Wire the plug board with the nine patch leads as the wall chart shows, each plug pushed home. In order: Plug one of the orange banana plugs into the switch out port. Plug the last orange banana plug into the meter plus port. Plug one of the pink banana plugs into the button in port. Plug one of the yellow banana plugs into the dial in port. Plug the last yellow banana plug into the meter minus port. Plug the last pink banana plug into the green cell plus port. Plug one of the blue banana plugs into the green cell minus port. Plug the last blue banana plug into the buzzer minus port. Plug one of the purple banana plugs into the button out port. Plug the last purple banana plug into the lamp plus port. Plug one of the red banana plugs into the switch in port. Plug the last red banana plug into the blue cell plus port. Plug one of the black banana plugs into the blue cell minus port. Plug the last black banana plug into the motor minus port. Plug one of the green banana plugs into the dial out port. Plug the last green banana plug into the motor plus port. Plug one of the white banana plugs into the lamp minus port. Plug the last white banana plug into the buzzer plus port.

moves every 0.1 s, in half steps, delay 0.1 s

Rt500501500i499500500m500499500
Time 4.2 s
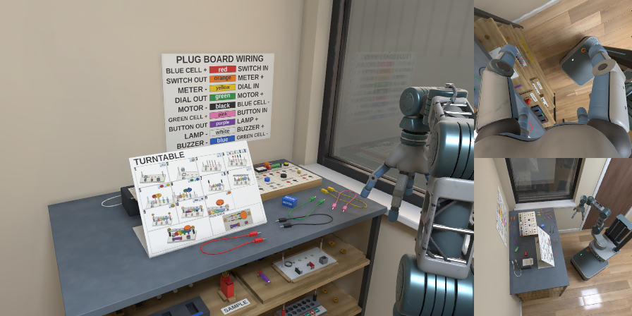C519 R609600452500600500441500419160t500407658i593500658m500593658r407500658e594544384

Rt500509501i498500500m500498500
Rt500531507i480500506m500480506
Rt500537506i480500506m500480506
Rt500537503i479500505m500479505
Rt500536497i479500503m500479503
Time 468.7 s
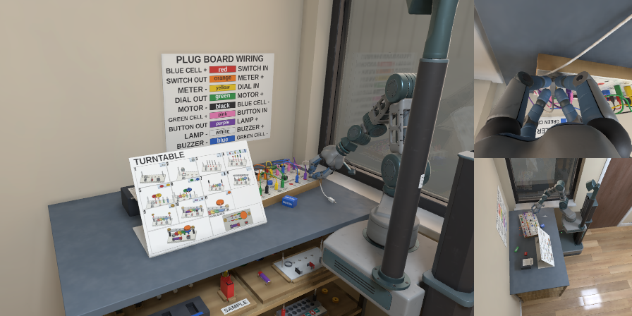C519 R588639601448576538415454475016t500482657i518500658m500517657r482500657e637537531

R498502501495502498500t500498500i502500500m500502500r498500500
R498500501492504495500t500495500i505500500m500504500r496500500
R495496504483510489500t500493500i507500500m500505500r495500500
R491492505474516482500i505500500m500506500r495500500
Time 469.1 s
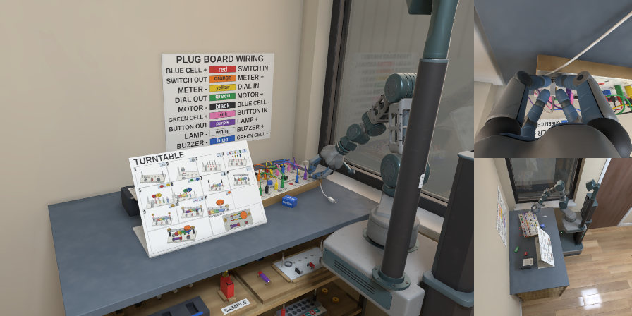C519 R588639601449578536414455478021t500481657i520500658m500520657r479500658e636537531

R486490509463524473500r498500500
R485488512456530467500m500501500
R484490514456536461500
R485494512460536459500
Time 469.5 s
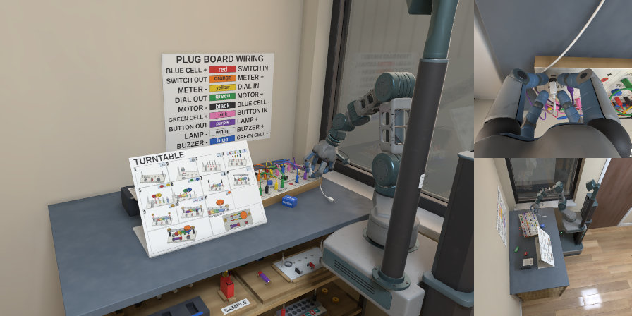C519 R587637602469593522405468502031t500475658i524500658m500525657r475500658e627537532

R484498508467532463500
R488500507477524470500
R493500505487514481500m500501501
hold
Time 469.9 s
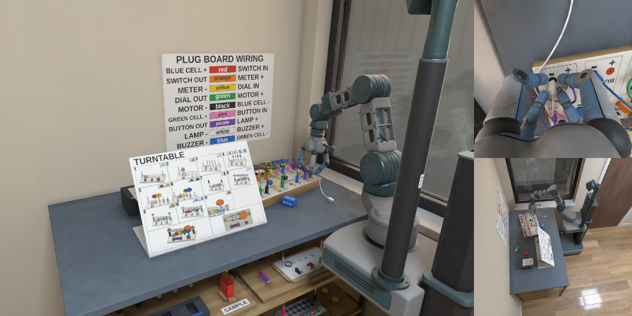C519 R585637603497600502404496528030t500475658i525500658m500524657r475500658e613540542

hold
hold
R500500500500500500500t500505500i495500500m500495500r505500500
Rm500494500
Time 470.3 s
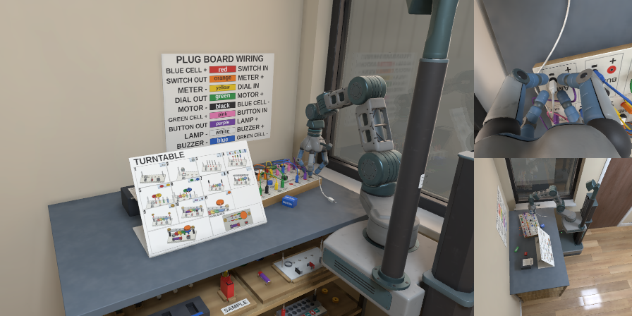C519 R584637604500600500405500530030t500475658i525500658m500525658r475500658e611541544

Rt500505500i495500500m500494500r505500500
R500502500t500505500i494500500m500494500r505500500
Rt500505500i494500500m500494500r505500500
Rt500505500i494500500m500494500r505500500
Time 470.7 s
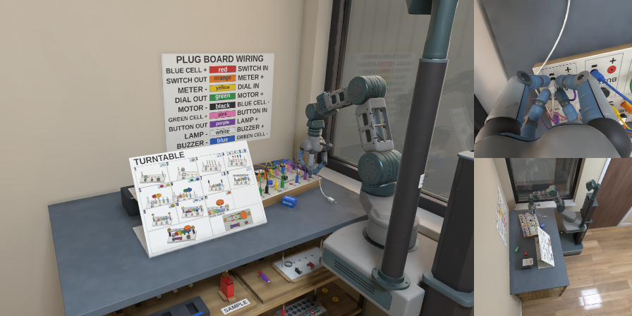C519 R585637604500600500405500530018t500481658i519500658m500518658r481500658e611541544

Rt500505500i494500500m500494500r505500500
Rt500505500i494500500m500499500r505500500
R500500500t500506497i491500496m500490495r509500496
Rt500519489i472500482m500470482r528500483
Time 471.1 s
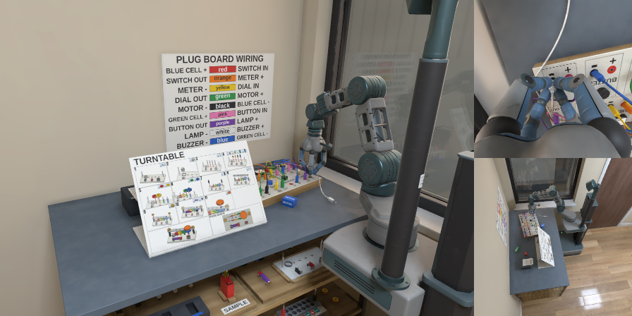C519 R584637604500600500405500530010t500486658i514500659m500514659r485500658e611541544

Rt500529480i459500466m500457466r542500467
Rt500524485i465500474m500463474r535500475
hold
hold
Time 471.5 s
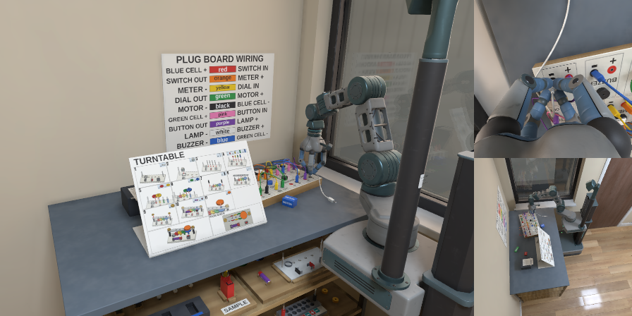C519 R584637604500600500405500530005t500488657i511500658m500512658r487500658e611541544

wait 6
R500500500
hold
hold
R500504500
R499508498
R501510497t500525484i464500472m500462471r536500473
R501514497t500527481i460500467m500459466r540500468
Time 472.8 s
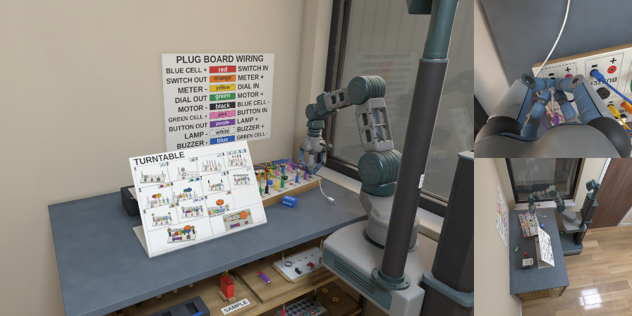C519 R584637604500600500405500530005t500488657i511500658m500512658r487500658e611541544

R500516500t500530478i457500462m500455461r543500463
R500518500t500531477i456500460m500454459r544500461
R502520499
R501522497
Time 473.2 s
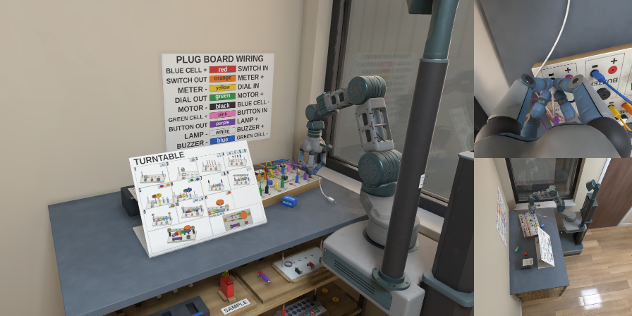C519 R584638604500600501405499530005t500488657i511500657m500512658r487500657e611541544

R502522499
hold
hold
R500512500t500527481i460500466m500458465r540500467
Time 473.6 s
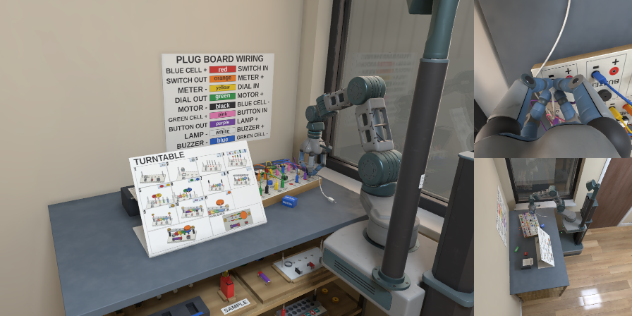C519 R584639604499600501405499530005t500488657i511500657m500512658r487500657e610541544

R500508500t500512491i478500484m500477483r522500484
R500506500t500494499i503500497m500502496r498500497
R502504499t500488501i513500500m500512500r488500500
R502500499t500487502i515500501m500514501r487500501
Ri513500502m500514502r488500502
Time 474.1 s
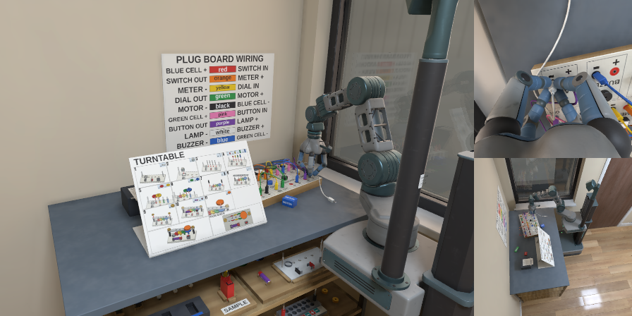C519 R585639603500600500405500530018t500480656i518500656m500517656r482500656e610541544

R498498501t500497501i505500501m500511501r496500501
R498498501
R498496501t500501500i499500500
R500494500i499500500r501500500
